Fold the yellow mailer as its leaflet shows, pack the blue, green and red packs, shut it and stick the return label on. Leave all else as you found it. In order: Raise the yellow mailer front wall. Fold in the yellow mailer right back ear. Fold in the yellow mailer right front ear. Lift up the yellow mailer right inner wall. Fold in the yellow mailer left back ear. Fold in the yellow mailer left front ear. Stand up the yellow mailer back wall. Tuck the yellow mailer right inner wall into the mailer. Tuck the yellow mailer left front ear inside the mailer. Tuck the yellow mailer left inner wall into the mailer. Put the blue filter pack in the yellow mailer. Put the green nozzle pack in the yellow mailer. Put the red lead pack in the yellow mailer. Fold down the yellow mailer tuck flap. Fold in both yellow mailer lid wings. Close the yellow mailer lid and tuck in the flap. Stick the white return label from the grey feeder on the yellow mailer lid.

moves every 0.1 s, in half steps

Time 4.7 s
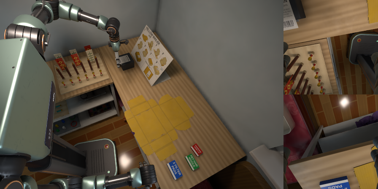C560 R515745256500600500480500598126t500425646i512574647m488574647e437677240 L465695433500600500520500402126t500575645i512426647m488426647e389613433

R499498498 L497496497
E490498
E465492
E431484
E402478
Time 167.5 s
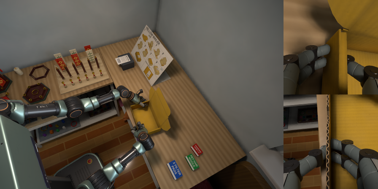C560 R502765335476574562593499537000t500491644i512505646m488505645e455713248 L517763380569573500532469410004t500511644i512492644m488487645e411700340

hold
hold
L501500491525500503500t500482490i500507497m500513495
L502500490551498507500t500486493i500503499m500510497
L501498488563496507500t500490495i500502499m500507498
L501496491546496498500t500493496i500503499m500505499
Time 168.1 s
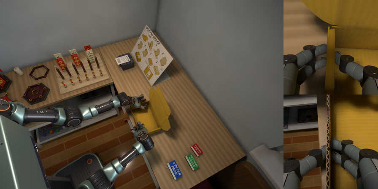C560 R502765335476574563593499537000t500491644i512505646m488505645e455713248 L517763379566571526534503406005t500509643i512487646m488488645e409707329

L499494497513500482500t500495497m500504499
L497492501498502474500t500497498i500505498
L497490500502500472500t500497499i500504498m500503499
L497496501505500479500i500504499
L500506500i500503499m500503500
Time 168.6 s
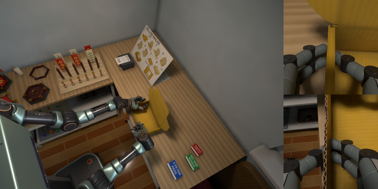C560 R502765335476574563593499537000t500491644i512505645m488505645e455714248 L517762379578556528534500406006t500511644i512488646m488488645e403714325

L500514500t500496499
L500516500
L498520499
L498524499
L498524499
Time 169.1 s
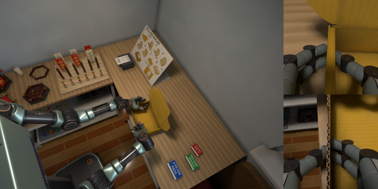C560 R502765335476574563593499537000t500491644i512506646m488505645e456713248 L517763380577558528534500406006t500511644i512488646m488488645e404712327

L497522498
L497522498502500494500i500502500
hold
Li500504499
Lt500497499
R496512495 L497506498t500498500i500502500m500501500
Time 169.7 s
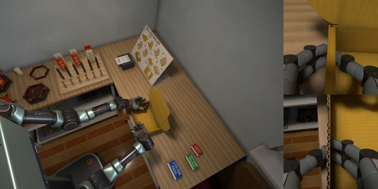C560 R502765335476574563593499537000t500491644i512506646m488505645e456713248 L517764380577558528534500406006t500511644i512488646m488488645e405712327

R496500495 L497482498t500501500i500499500m500499500
R496496495 L497474498t500501500i500498500m500498500
L498478499t500503500i500497500m500497500
L496490495502500497500t500503500i500495500m500496500
Lt500508500i500492500m500493500
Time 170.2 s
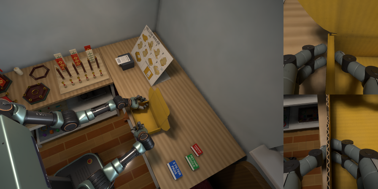C560 R502764335476575561593500537000t500491644i512506646m488505646e455714247 L517760380578556528534500406012t500514645i512485646m488485646e402714325

L498480499t500508500
L500452500m500495501
L498432499m500497501
L497430498t500502501i500499500
L497448498
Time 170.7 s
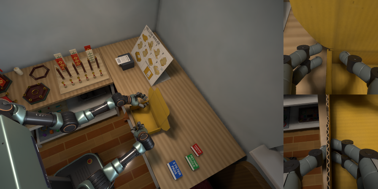C560 R502764335476575561593500537000t500491644i512506646m488505646e455714247 L517750380578556528534500406026t500522645i512479646m488479646e402715323

L498476499m500499500
hold
hold
L498498499
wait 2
R498498499 L496500499
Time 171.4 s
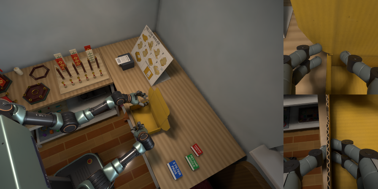C560 R502764335476575561593500537000t500491644i512506646m488505646e455714247 L517745380578556528534500406028t500523646i512478646m488478646e402715323

hold
hold
L497494501
L495474511502496497500
L488448524507492493500
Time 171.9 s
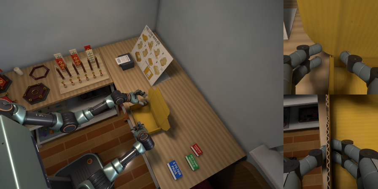C560 R502764335476575561593500537000t500491644i512506646m488505646e455714248 L516742382578554530536501407028t500523646i512478646m488478646e402715323

L486426541512490489500
L487412557516492484500
Rt500518491i500485493m500485492 L495410567520496482500
R499498502 L501420572523500482500
L504444564519502487500
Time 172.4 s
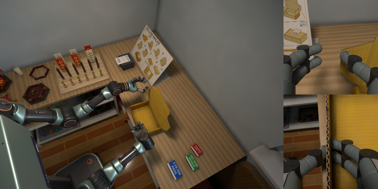C560 R502764335476575561593500537000t500491645i512505646m488505646e455714248 L515722397583538541540509409028t500523646i512478646m488478646e400714330

L502466550514502490500
R506498499 L501480527509500494500
R514498500500498500500 L499492509
R525498503
R528498505
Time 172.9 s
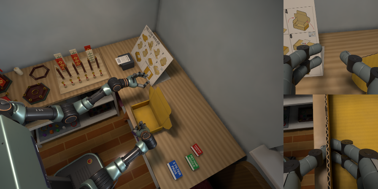C560 R505764336475575561593500538000t500491645i512505646m488505646e459711249 L515717404585531542540514409028t500523646i512478646m488478646e400712335

R527498507500498500500
R524498504
R514498500
L498498496
hold
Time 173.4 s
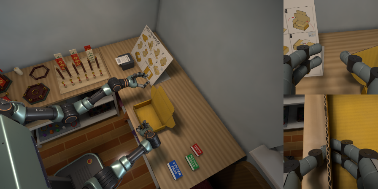C560 R510764337474575561592500539000t500491645i512505646m488505646e465706250 L516717404585531543540514410028t500523646i512478646m488478646e400712335

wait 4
Rt500514493i500490495m500488494
Rt500505498i500496498m500496498
Rt500499500i500501500m500501500
Rt500498500i500502500m500502500
Rt500497500i500503500m500503500
Rt500496500i500504500m500504500
Rt500487500i500514500m500515500
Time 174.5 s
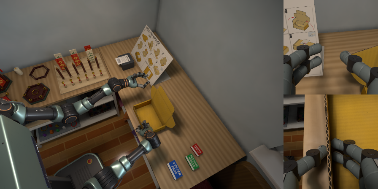C560 R510765337474575561592500539006t500486645i512509646m488509646e465706250 L515717404585531543540514410028t500523646i512478646m488478646e400712335

Rt500489500i500514500m500518500
R499496497m500519500
Ri500506501m500514501
R501494496m500504501
R504476481m500497501
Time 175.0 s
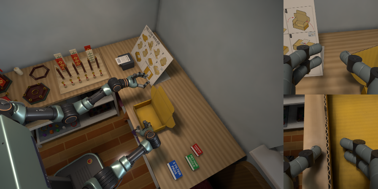C560 R510764337474575561592500539032t500476645i512522647m488529646e465706250 L516717404585532543540514410028t500523646i512478646m488478646e400712335

R508458464m500494500
R511448456m500495500
R511448456
R512450458
R512452462
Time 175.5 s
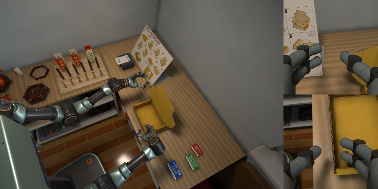C560 R514750325475575561592500538029t500476645i512523647m488523646e464711243 L515717404585531542540514409028t500523646i512478646m488478646e400712335

R504472476
R500490490
hold
hold
R500496500
R498490499e503490502 L498490499e503490502
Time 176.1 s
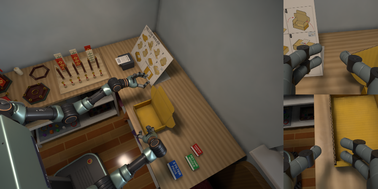C560 R514748323474575561592500539029t500476645i512523647m488523646e464712241 L515717404585531543540514410028t500523646i512478646m488478646e400712335

R498478499e503478502 L498478499e503478502
R498464499e503464502 L498464499e503464502
R498454499e503456502 L497454498e503456502
R497444498e503454502 L497444498e503454502
R497448498e503454502 L498448499e503454502
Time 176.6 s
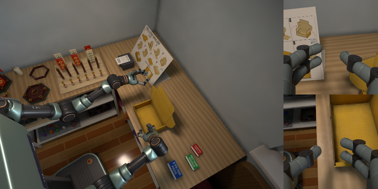C560 R514738323474575561592500538029t500476645i512523647m488523646e465703241 L515707404585531543540514410028t500523646i512478646m488478646e401703335

R498458499e503456502 L498456499e503456502
R498460499e503456502 L498458499e503456502
R498456499e503456502 L498456499e502456501
R498458499e503456502 L497456498e503456502
R497460498e503456502 L497458498e502458501
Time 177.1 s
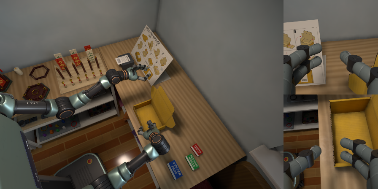C560 R514727323474575561592500538029t500476645i512523647m488523646e465692241 L516696404585531543540514410028t500523646i512478646m488478646e401692335

R497456498e503456502 L498458499e503456502
R498456499e503456502 L499458497e503456502
R498460499e503456502 L499458497e503458502
R498460499e503456502 L497460498e502458501
R498464499e503456502 L497464498e501456503
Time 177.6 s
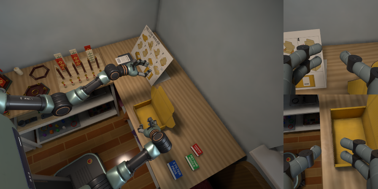C560 R514716323474575561592500539029t500476645i512523647m488523646e464681241 L516685404585531543540514410028t500523646i512478646m488478646e401681335

R498476499e502464501 L497478498e502464501
L498490499
hold
R498498499
hold
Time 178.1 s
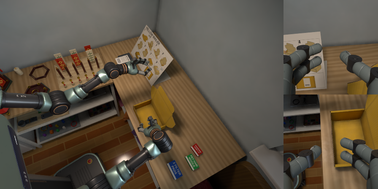C560 R514714323474575561592500538029t500476645i512523647m488523646e464677241 L516683404585532542540514409028t500523646i512478646m488478646e400677335

hold
B501499501
B504496508
B510491521
B517486534
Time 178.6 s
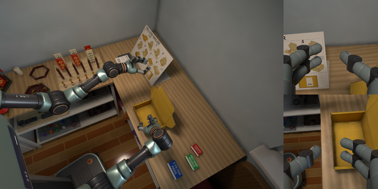C560 R514713327473575560591500541029t500476645i512523647m488523646e467677244 L513682407584531545543514411028t500523646i512478646m488478646e401677335

B524481545
B529477556
B534473565
B537471571
B539470575
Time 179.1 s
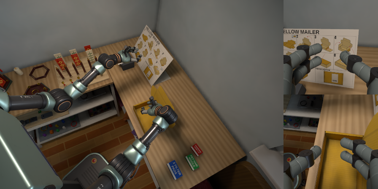C560 R516714354460575553580500560029t500476645i512523647m488523646e487677263 L498682433572532562561514422028t500523646i512478646m488478646e402677338

B539469578
B538470575
B537472571
B535473568
B530476559
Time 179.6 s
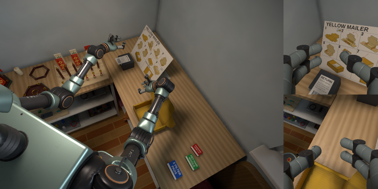C560 R507714388447575540561500579029t500476645i512523647m488523646e504677292 L468682459553532579580514441028t500523646i512478646m488478646e402677342

B526479550
B520484539
B513489527
B506495514
hold
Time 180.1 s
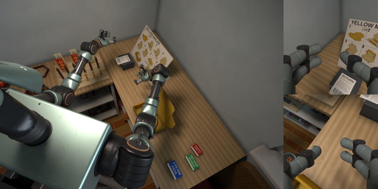C560 R500714404443575533550501587029t500476645i512523647m488523646e510677308 L452683469542532585587514452028t500523646i512478646m488478646e402677343

hold
hold
hold
hold
R527492504501506497500t500494501i500505500m500505500
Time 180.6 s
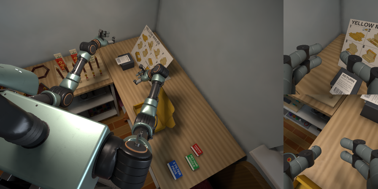C560 R500713403443575533550500587029t500476645i512523647m488523646e510677308 L452682468542531585587514453028t500523646i512478646m488478646e402677343

R554482506504514492500t500486501i500514500m500514500
R583472503506522487500t500478500i500522500m500522500 L498496494
R601468499508528485500t500478500i500523500m500523500
R611468494508530485500m500516500
R611474487506530486500
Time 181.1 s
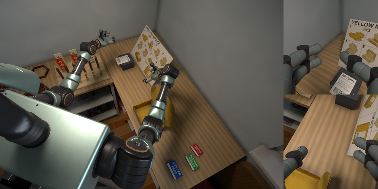C560 R523707404459578547566490574078t500452646i512547647m488547647e520678303 L452682468542531585587514452028t500523646i512478646m488478646e402677343

R613478480505532484500
R608484469505530484500
R608488457503530484500
R605496447501530485500
R597504437500530485500
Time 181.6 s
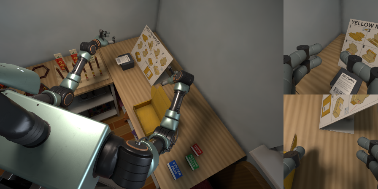C560 R554704396486581557582477552083t500449646i512550647m488550647e533679291 L452682468542531585587514452028t500523646i512478646m488478646e402677343

R589512429500528487500
R579520420498524486500
R571526414494520487500
R562534406492520488500
R551538404491516490500
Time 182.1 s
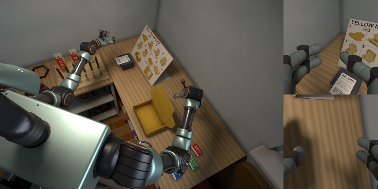C560 R574709376507583556588469536083t500449646i512550647m488550647e545679267 L452682468542531585587514452028t500523646i512478646m488478646e402677343

R540544401489514491500
R531546400487512492500
R521548396483508493500
R512550395482506495500
R506550393482504497500
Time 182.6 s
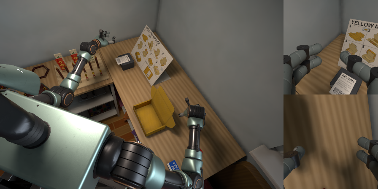C560 R583722349519588544589466530083t500449646i512550647m488550647e552671244 L452682468542531585587514452028t500523646i512478646m488478646e402677344

R499548393482502497500
R492548391481502500500
R487546393480500502500
R482544390478500503500
R476540394480498504500
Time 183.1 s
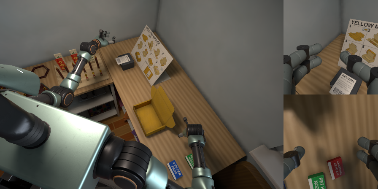C560 R582738317519595525590472534083t500449646i512550647m488550647e558657227 L452682468542531585587514452028t500523646i512478646m488478646e402677344

R471538392479498507500
R467536391477498507500
R465532391478498509500
R461530391478498511500
R459524393478498511500
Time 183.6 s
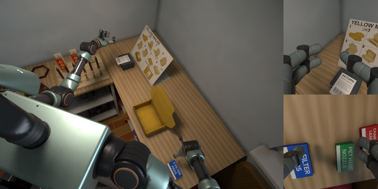C560 R573748288512599507590486540083t500449646i512550647m488550647e563641221 L452682468542531585587514453028t500523646i512478646m488478646e402677344

R456520395478498511500
R462512415482498510500
R468508435486498509500
R483502466
hold
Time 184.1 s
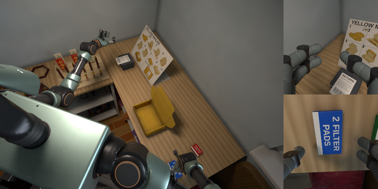C560 R564752267504600493590499543083t500449646i512550647m488550647e567632222 L452682468542531585587514453028t500523646i512478646m488478646e402677344

hold
hold
hold
hold
R497496497
hold
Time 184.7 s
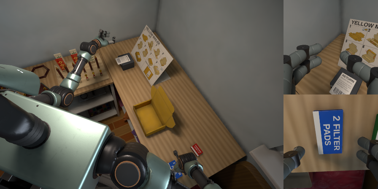C560 R564752267504600493590500543083t500449646i512550647m488550647e567631222 L452682468542531585587514453028t500523646i512478646m488478646e402677344

hold
hold
R494514502t500505500i500496500m500495500
R490532503
R488540502501500502500
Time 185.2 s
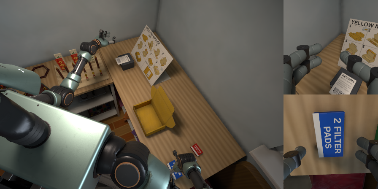C560 R563754268503600493590500543080t500451646i512549647m488548647e560641215 L452683468542532585587514452028t500523646i512478646m488478646e402677344

R490540501t500500499i500500499m500499500
R494542502t500503500i500498500m500497500
R498540501t500497500i500500499m500499500
R500526500t500501500i500496500m500496500
Ri500499500m500501500
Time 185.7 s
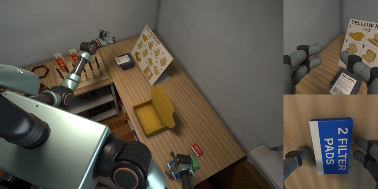C560 R562766268503600493590501543074t500453646i512545646m488544647e546658212 L452683468542532585587514453028t500523646i512478646m488478646e402677344

Rt500501500i500499500m500501500
Rt500503500i500497500m500497500
R497498499t500505500i500495500m500495500
Ri500495500
Rt500505500i500495500m500495500
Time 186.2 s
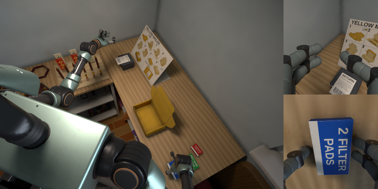C560 R562766268503600493590500543065t500458645i512541646m488540647e546658212 L452682468542532585587514453028t500523646i512478646m488478646e402677344

Rt500505500i500495500m500495500
Rt500505500i500495500m500495500
Rt500505500i500495500m500495500
Rt500505500i500495500m500495500
Rt500501500i500499500m500499500
Rt500504499i500497499m500497499
Rt500508499i500495500m500495499
Rt500510498i500494499m500493499
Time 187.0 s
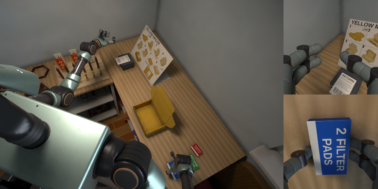C560 R562766268503600493590500543054t500463645i512535646m488535647e546658212 L452682468542532585587514453028t500523646i512478646m488478646e402677344

Ri500494499
Rt500509498i500492499m500492499
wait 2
R499474498
R499448498
R499440498
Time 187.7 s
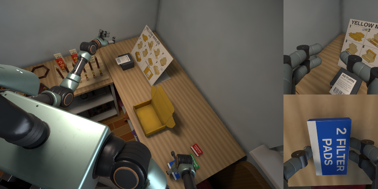C560 R563761268503600493590500543053t500464645i512535646m488534647e552651212 L452682468542531585587514453028t500523646i512478646m488478646e402677344

R495444504
R485462526504504501500
R475484552509506501500
R465492581515508501500
R459488601519508500500
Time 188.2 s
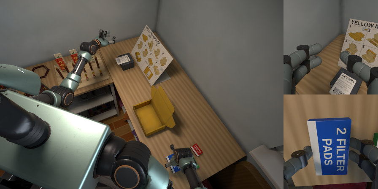C560 R559753276502600498592499540053t500464645i512535646m488534647e556648214 L452683468542532585587514453028t500523646i512478646m488478646e402677344

R457482608517506501500
R457480615517504501500
R458476612515504501500
R458472612515504500500
R456468611512502498500
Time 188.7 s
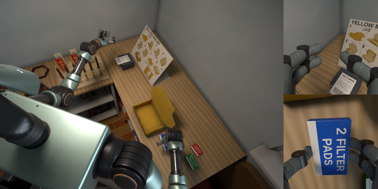C560 R548748310502599514594494534053t500464645i512535646m488534647e536676224 L452682468542532585587514453028t500523646i512478646m488478646e402677344

R455468609
R455470607
R449474609496500499500
R439490606483498499500
R431502598472496498500
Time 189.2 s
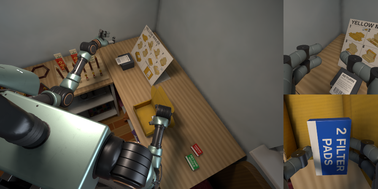C560 R535742340502599511594494535053t500464645i512535646m488534647e511694257 L452682468542532585587514453028t500523646i512478646m488478646e402677344

R432508575470494499500
R441508551474492498500
R467504521485494499500
hold
hold
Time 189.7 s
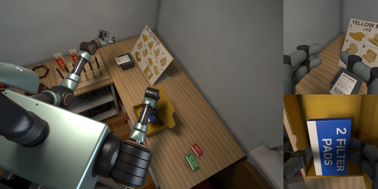C560 R523744352503600492592501540053t500464645i512535646m488534647e497692280 L452683468542532585587513453028t500523646i512478646m488478646e402677343

hold
hold
hold
hold
R499500498
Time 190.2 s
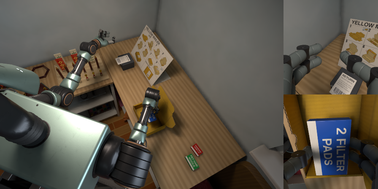C560 R523744352503600493592501540053t500464645i512535646m488534647e497692280 L452683468542532585587514453028t500523646i512478646m488478646e402677343

R501500497
hold
hold
hold
R497530499
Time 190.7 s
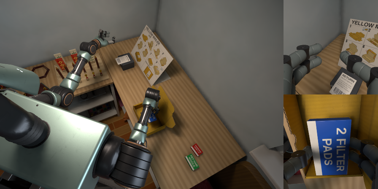C560 R523745352503600493592500540053t500464645i512535646m488534647e497692280 L452682468542532585587514453028t500523646i512478646m488478646e402677343

R497560499
R499564496
R499552498
R499542498
R499536498
